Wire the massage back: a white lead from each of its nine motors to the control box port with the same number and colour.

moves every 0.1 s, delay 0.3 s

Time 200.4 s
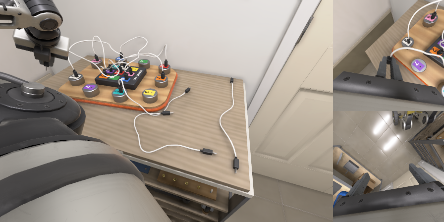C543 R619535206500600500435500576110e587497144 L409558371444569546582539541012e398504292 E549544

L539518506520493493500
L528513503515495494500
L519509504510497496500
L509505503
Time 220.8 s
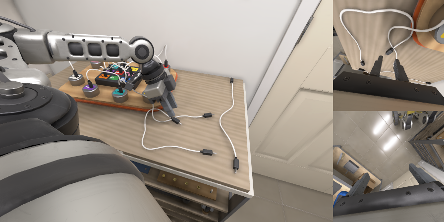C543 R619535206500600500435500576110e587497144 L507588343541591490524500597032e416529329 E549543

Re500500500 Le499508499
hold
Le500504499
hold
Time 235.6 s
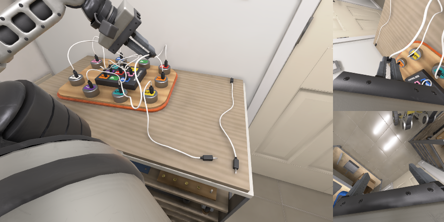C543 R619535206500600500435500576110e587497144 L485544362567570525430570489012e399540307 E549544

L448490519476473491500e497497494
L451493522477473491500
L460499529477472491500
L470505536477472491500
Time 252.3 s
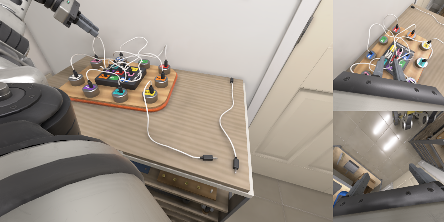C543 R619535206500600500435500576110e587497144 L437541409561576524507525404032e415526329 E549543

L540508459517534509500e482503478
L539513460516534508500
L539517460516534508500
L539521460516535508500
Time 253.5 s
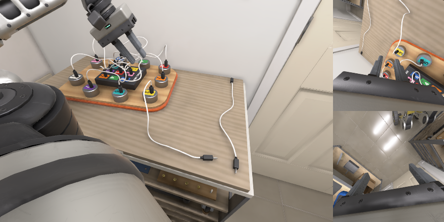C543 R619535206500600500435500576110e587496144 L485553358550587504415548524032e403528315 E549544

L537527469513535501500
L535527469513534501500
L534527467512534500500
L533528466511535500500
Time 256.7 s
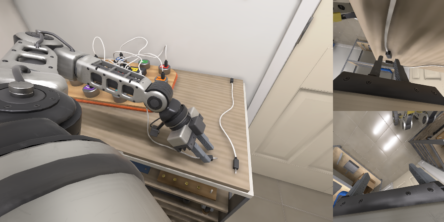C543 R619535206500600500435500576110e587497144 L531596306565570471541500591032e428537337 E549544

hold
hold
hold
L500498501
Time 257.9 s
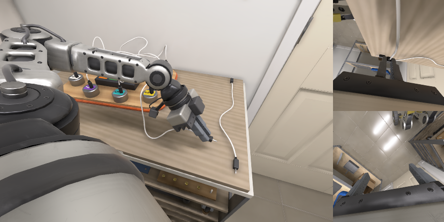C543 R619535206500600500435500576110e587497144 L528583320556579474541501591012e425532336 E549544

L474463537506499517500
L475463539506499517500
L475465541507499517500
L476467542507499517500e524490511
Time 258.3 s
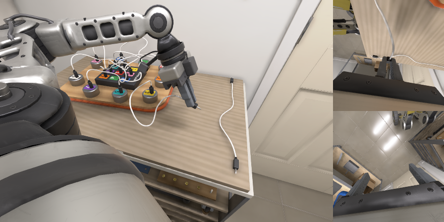C543 R619535206500600500435500576110e587497144 L515564338532593483540503592012e428530338 E549544

L480475536506499515500e521489509
L484484530505499512500e515492506
L486489528504499510500e512491504
L486489528504500509500e508480501
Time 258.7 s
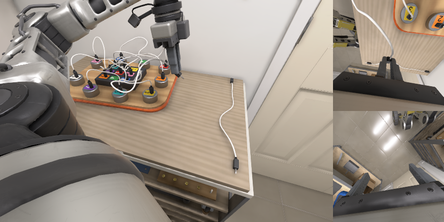C543 R619535206500600500435500576110e587497144 L506551353513599491538504592012e436526342 E549543

L484489530504500510500e505472498
L481489534505499510500e505472497
L480490538505499511500e509473497
L476489544506499514500e515474498
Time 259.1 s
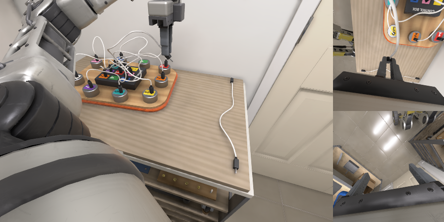C543 R619535206500600500435500576110e587497144 L500545366498600496537504593012e440518342 E549544

L473486550507499516500e523476500
L472486553507500517500e528482501
L472487553508500517500e533487503
L473488552508500516500e537491503
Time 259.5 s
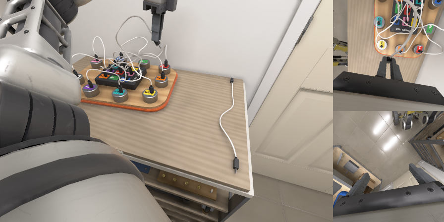C543 R619535206500600500435500576110e587497144 L490540383479598503535504594012e447507342 E549544

L475492549507500515500
L478508543507500515500
L481525537507500516500
L485535530506500515500
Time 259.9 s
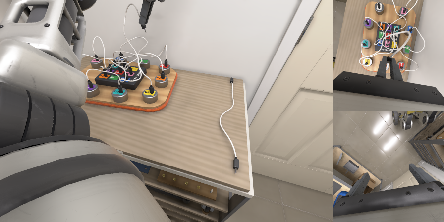C543 R619535206500600500435500576110e587497144 L478534406457590513533503594012e463503343 E549544

L490537523506500512500
L494530515504500508500
L496520509502500505500
L498510505501501503500
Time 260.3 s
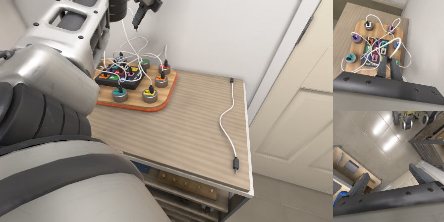C543 R619535206500600500435500576110e587497144 L470544420439577520532501595012e473512345 E549544

L500504502
L500501500
hold
hold
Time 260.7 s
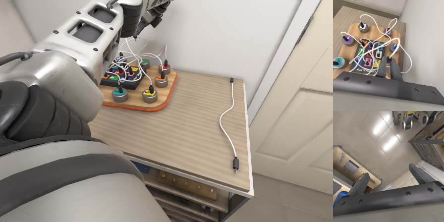C543 R619535206500600500435500576110e587496144 L469551424434572523533500595012e476516346 E549544

hold
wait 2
L493504494501499500500
L486510488501499501500
L486516488
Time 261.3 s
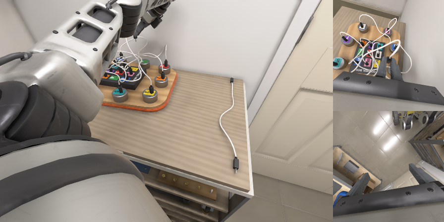C543 R619535206500600500435500576110e587496144 L469552424434572523533500595012e476516346 E549544

L493521492
L498524497
L499525499
L500525500
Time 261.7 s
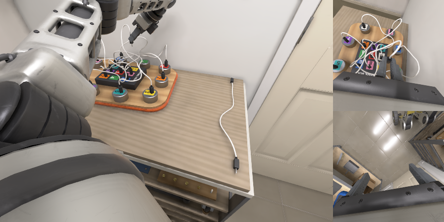C543 R619535206500600500435500576110e587497144 L464558420433571523532500595012e462516346 E549544

L500525500
L500525500
L500525500
L501522499
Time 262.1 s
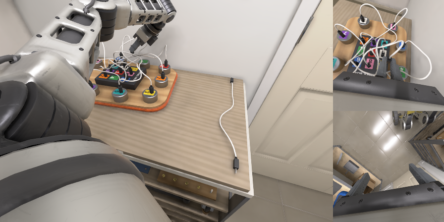C543 R619535206500600500435500576110e587496144 L464569420433571523532500595012e462520347 E549544

L502517498
L502509494
L502503491
L503500490
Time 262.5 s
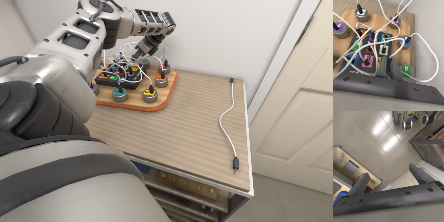C543 R619535206500600500435500576110e587496144 L464578419433571523532500595012e463524348 E549544

L503500491
L502500495
hold
L500502500
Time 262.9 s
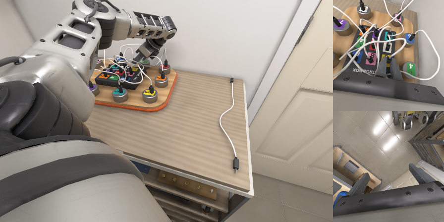C543 R619535206500600500435500576110e587496144 L466579415433571523532500595012e459523347 E549544

L500504500
L500505500
L500504500
hold
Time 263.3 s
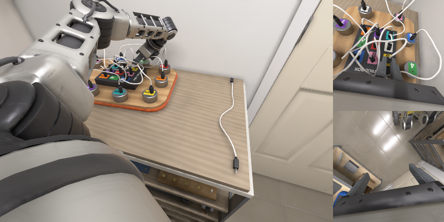C543 R619535206500600500435500576110e587496144 L465580415433571523532500595012e459524347 E549544

hold
L500502500
L500503500
L500504500
L500506500499500499500
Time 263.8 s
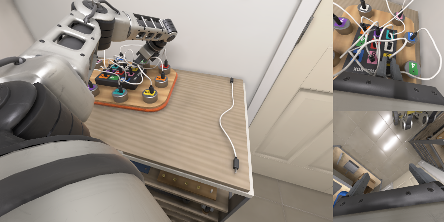C543 R619535206500600500435500576110e587497144 L465581415433571523532500595012e459524347 E549544

hold
hold
hold
L500506500
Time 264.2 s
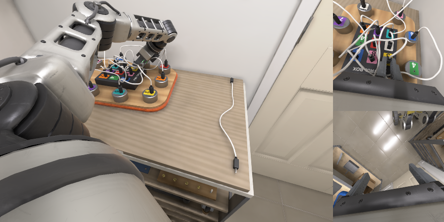C543 R619535206500600500435500576110e587497144 L465582415433571523532500595012e459525348 E549544

L499510500499500498500
L499512500
L499513500499500498500
L499513500
L499514501
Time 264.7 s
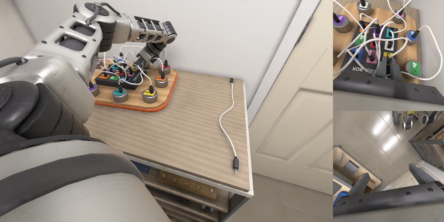C543 R619535206500600500435500576110e587497144 L465583415434571523532500595012e459525348 E549544

hold
L498514501
hold
hold
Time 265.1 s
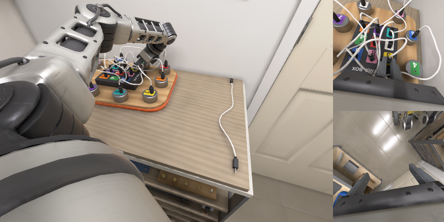C543 R619535206500600500435500576110e587497145 L465583416433571523532499595012e460526348 E549544

L499510501
L499506500499500499500
L500503500
L501500500499500500500
L501499500
L501498500500500500500
hold
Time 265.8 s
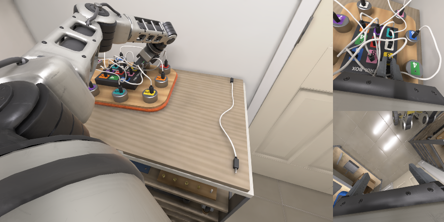C543 R619535206500600500435500576110e587496144 L465583415433571523532500595012e460525348 E549544

hold
L501506500500500499500
L500512500499500497500
L500515500499501497500
hold
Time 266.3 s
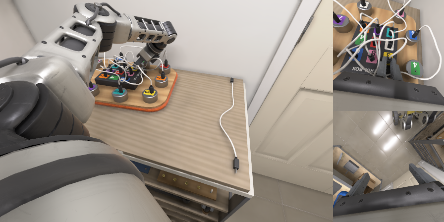C543 R619535206500600500435500576110e587497144 L465583415433571522531499595012e460526348 E549544

L499516501
L498516501
L499516500
L501516500
L499516501
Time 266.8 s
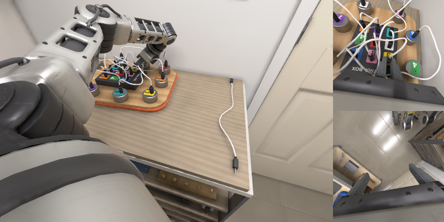C543 R619535206500600500435500576110e587497145 L465584416433571523532499595012e460526349 E549544

L497516501
hold
hold
L498511501498500499500
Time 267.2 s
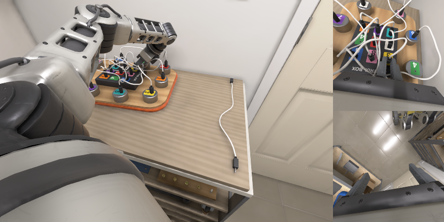C543 R619535206500600501435500576110e586497145 L465583416434571523532499595012e459526349 E549544

L499507501
L500503500499500500500
L501500500
L501499500
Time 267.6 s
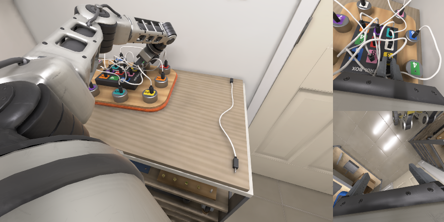C543 R619535206500600500435500576110e587497144 L465583415433571522532500595012e460526348 E549544

L501498500500500500500
L501498500501500501500
hold
hold
L501498500500501500511
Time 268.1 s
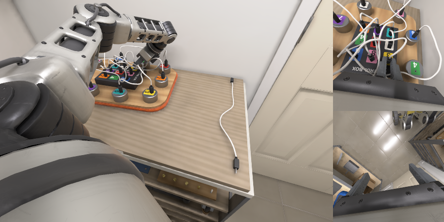C543 R619535206500600500435500576110e587496144 L466583415433571522532500595012e460526347 E549544

hold
hold
hold
L501499499500499499500
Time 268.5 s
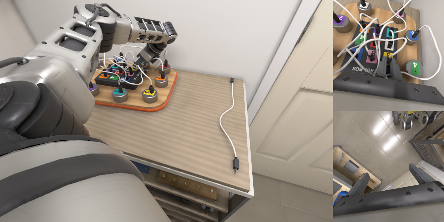C543 R619535206500600500435500576110e587496144 L466583415433571523532500595023e460525347 E549544

L507491497498499493500
L513481495496500487500
L518469494494500482500
L521461493493501480500
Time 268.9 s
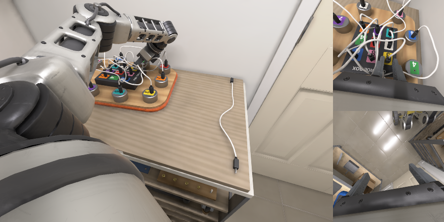C543 R619535206500600500435500576110e587496144 L466582415434572522532500595023e459525347 E549544

L519453492491504485500
L514447491490507491500
L511443491489511495500
L509443488488514497506e518474497
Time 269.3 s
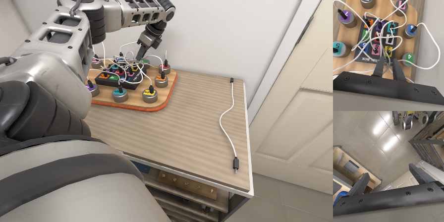C543 R619535206500600500435500576110e587496144 L474567412456588515533501594023e455518346 E549544

L516453477487516498500e512474494
L525467466486518498500e505472491
L531487458487517498500e496477491
L533503454488515497500e490487494
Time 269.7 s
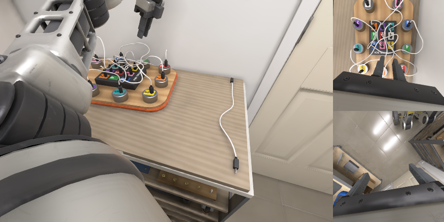C543 R619535206500600500435500576110e587496144 L479543407464593506550513586029e460508344 E549544

L531516455489514497500e490498498
L530522457489513496500e493504501
L530525458489513496500e496508503
L530526459490513496500e500508503
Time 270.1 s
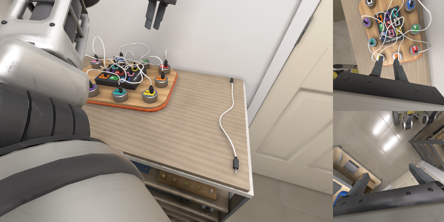C543 R619535206500600500435500576110e587497144 L494540386468595496572526564029e458501342 E549543

L530527459490513495500e502508503
L530527459490513495500e506508504
L530526459490513495500e509507504
L530526459491513494500e511506503
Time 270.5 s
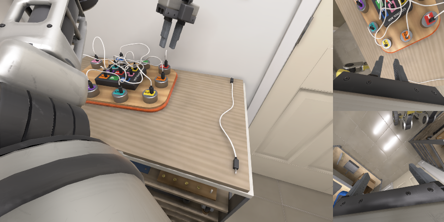C543 R619535206500600500435500576110e587496144 L505549370471595489583530547029e457504343 E549544

L530526459491513494500
L529525459491513494500
L530525459491513493500
L530525460491513493500e520507502
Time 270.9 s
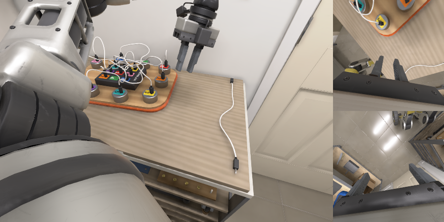C543 R619535206500600500435500576110e587497144 L519561350476595480593528521029e462507344 E549544

L529525460491513493500
L529525459491513493500
L530525459492513492500
L530524460492513492500e528511498
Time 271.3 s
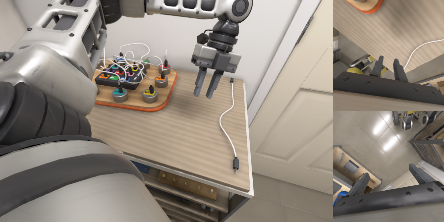C543 R619535206500600500435500576110e587496144 L530571334479594473598522501029e471511345 E549544

L528523462493512492500
L526522465493511492500
L521517471494509493500
L515512479496507495500
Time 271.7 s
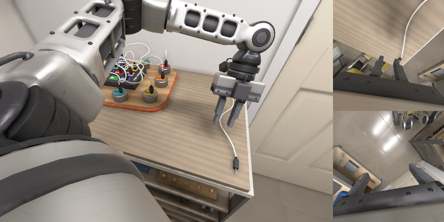C543 R619535206500600500435500576110e587496144 L543581316483592465597510480029e483516344 E549544

L508507489
hold
hold
hold
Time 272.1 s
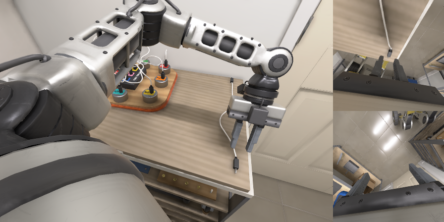C543 R619535206500600500435500576110e587496144 L550588304486591460594500467029e490521343 E549544

L499504498493500502495e502505500
L498508495485501505500
L498511495481501507500
L498511495481501506500
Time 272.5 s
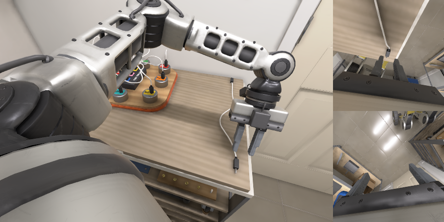C543 R619535206500600500435500576110e587496144 L551588304486590459594500467029e491522343 E549544

L498512495485500505500
L499512496490500503500
L500512498495500502500
L500511500
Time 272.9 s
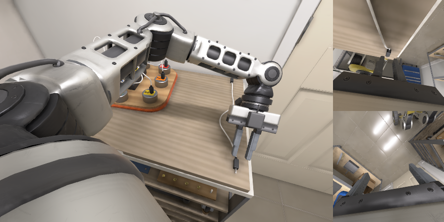C543 R619535206500600500435500576110e587497144 L550593302477574437594500466024e494533342 E549544

L500507500
L500502500500500500476
hold
hold
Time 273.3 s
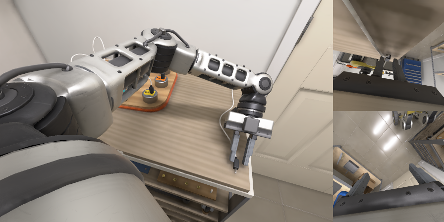C543 R619535206500600500435500576110e587497144 L550598301475569432594500466024e495537341 E549544

hold
L500498501
L499486502501500500500e496487502
L497472506503500500500
L491462518508499501500
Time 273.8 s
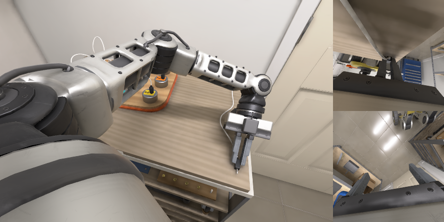C543 R619535206500600500435500576110e587497144 L550598301475569432594500466012e495537341 E549544

L485459531512498502500
L480459540515498502500e476465505
L478463544516498502500e475468503
L476469548517497502500e474474502
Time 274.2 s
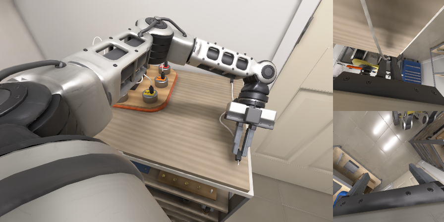C543 R619535206500600500435500576110e587497144 L547586307476575438594504467012e489526344 E549544

L475474551517497502500e474480501
L474477553517497501500e475483500
L474480553516497501500e476486499
L474480553516497501500e478488498
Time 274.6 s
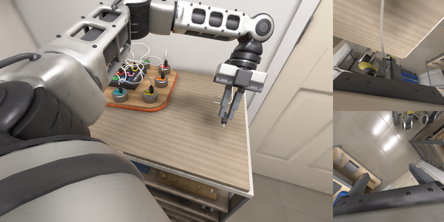C543 R619535206500600500435500576110e587497144 L537571327476587457596513474012e477514345 E549544

L474480553517497501500e480490498
L474480554517496500500e481492498
L474480554517496500500e482493497
L474480554517497500500e484494497
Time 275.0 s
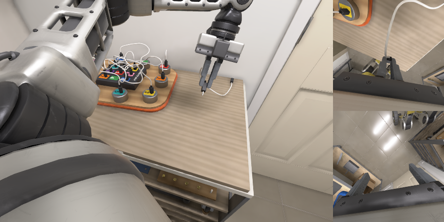C543 R619535206500600500435500576110e587497144 L526561350478595478597519482012e467509345 E549544

L474479553517497499500e485494497
L474479553517496499500e487495497
L474480554517496499500e490497498
L474481554517497498500e490497498
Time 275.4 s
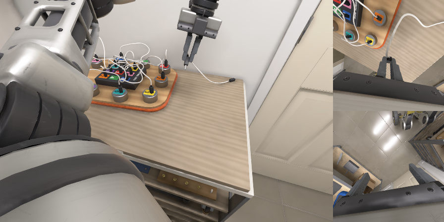C543 R619535206500600500435500576110e587497144 L515552373479598501598521493012e460506344 E549544

L474483554517497498500
L475492554518497497500
L476506552519497497500
L478522546518497497500
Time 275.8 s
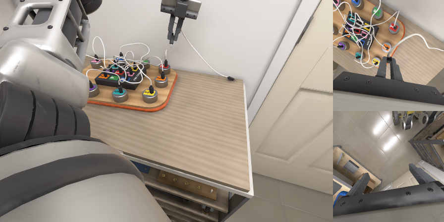C543 R619535206500600500435500576110e587497144 L502542400481595526598518505012e456505343 E549544

L481534540517497497500
L484541536516497497500e486518502
L486543534515498497500e489521502
L487540530513499496500e492522503
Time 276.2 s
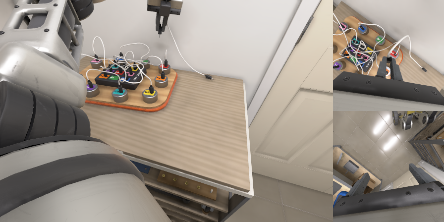C543 R619535206500600500435500576110e587497144 L493548418483587546598512513012e449511344 E549544

L488536527512499496500
L491527520509499497500
L495518512506499499500
L498509506503500499500
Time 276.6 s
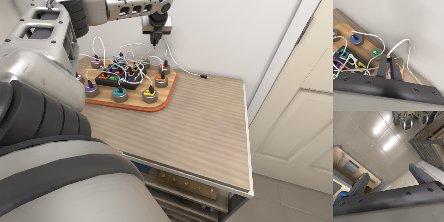C543 R619535206500600500435500576110e587497144 L487565432485577563598504518012e446520344 E549544

hold
hold
hold
hold
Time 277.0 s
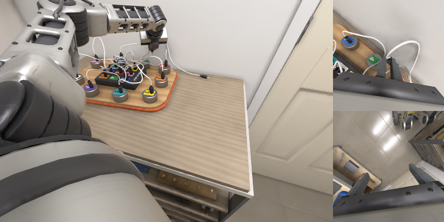C543 R619535206500600500435500576110e587497144 L485572437487572568598500519012e446522345 E549544

hold
L501500499
hold
hold
hold
